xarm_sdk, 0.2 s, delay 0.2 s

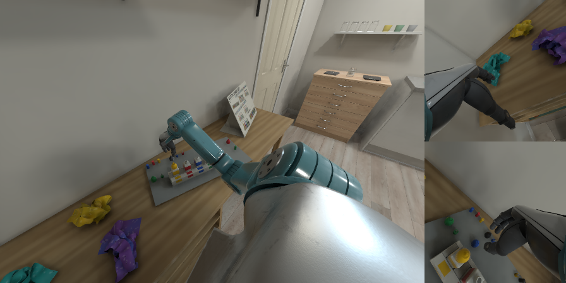R 536 -409 919, 0 -1 -100, 98 -21 0, 33, tips 15 23 124, 24 71 125, 6 71 125. L 374 179 914, -6 0 -100, -100 0 6, 96, tips 15 12 123, 21 -106 124, 4 -106 125. Base. Head -60 38. Camera 113 -75 1370, 39 -68 -61, -87 -50 0
right.set_servo_cartesian([536.2, -409.4, 919.1, -179.9, 0.6, 78.0])
right.set_gripper_position(296)
right.move_thumb(15.1, 22.7, 124.3)
right.move_index(24.3, 70.9, 125.0)
right.move_middle(6.3, 71.3, 124.9)
left.set_servo_cartesian([373.6, 179.0, 914.0, 176.5, 0.0, -90.0])
left.set_gripper_position(850)
left.move_thumb(15.1, 12.0, 123.1)
left.move_index(21.2, -105.7, 124.2)
left.move_middle(4.1, -106.2, 125.3)
base.move(0.0, 0.0, 0.0)
head.move(-60.1, 37.9)

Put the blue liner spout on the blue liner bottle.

right.set_servo_cartesian([545.4, -417.1, 876.7, -180.0, 0.1, 105.6])
right.move_thumb(14.7, 22.6, 124.2)
right.move_index(24.3, 70.9, 124.9)
right.move_middle(6.2, 70.5, 124.8)
left.set_servo_cartesian([373.8, 178.8, 914.1, 176.5, 0.0, -90.0])
base.move(-0.1, -0.2, 0.0)
